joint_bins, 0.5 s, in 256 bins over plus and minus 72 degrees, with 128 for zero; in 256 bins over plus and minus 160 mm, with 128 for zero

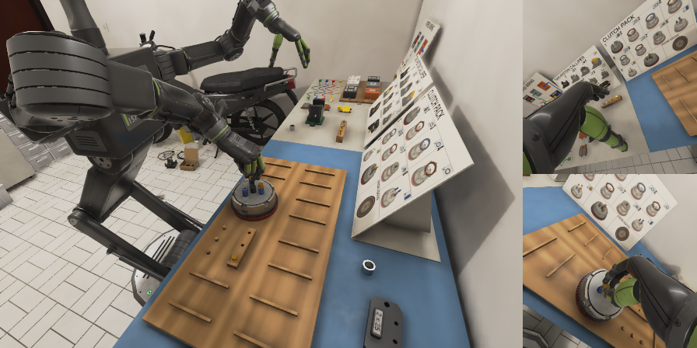R joints 113 25 -122 124 -124 68 -70, 439 -63 106, 1 0 -100, 100 -1 1, 5, tips 16 40 124, 24 60 125, 6 60 125, -10 40 61, -21 40 55. L joints 91 58 -56 105 73 -97 40, 495 292 318, 0 0 -100, -100 0 0, 96, tips 15 12 123, 21 -106 124, 4 -106 125, -13 -107 122, -28 -104 102. Torso joints 376. Base. Camera 624 -566 505, -23 77 -60, 97 24 -7

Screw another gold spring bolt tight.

116 100 140 88 181 179 203 0 128 131 127 127 127 127 128 127 128 128 129 126 127 129 125 128 128 128 128 128 128 128 255 128 128 128 128 128 128 128 128 128 128 128 128 128 128 128 128 128 128 128
